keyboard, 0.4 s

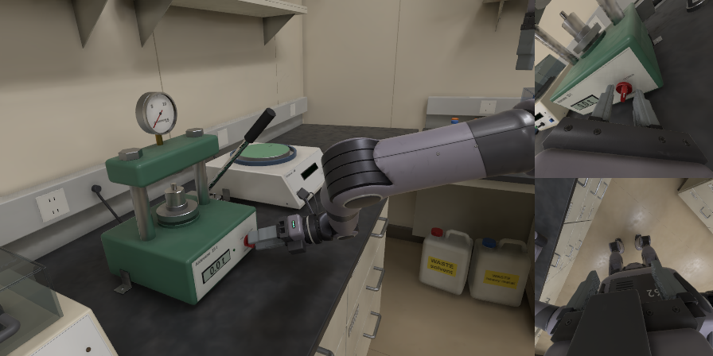R 555 45 699, 0 100 0, 96 0 28, 94. L -48 416 686, -95 27 18, 33 74 59, 36. Camera 1274, -2 35 94, 100 6 0

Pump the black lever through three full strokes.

L> d34 r16 s3
